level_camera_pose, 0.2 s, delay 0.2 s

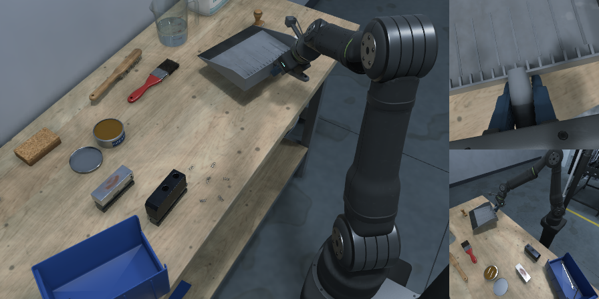R 162 876 1018, -37 83 41, 74 0 67, 22. Camera 1883, 0 77 63, 100 0 0
R541719505463583541574500567022

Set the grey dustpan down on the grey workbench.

R541738505463583542575500566000
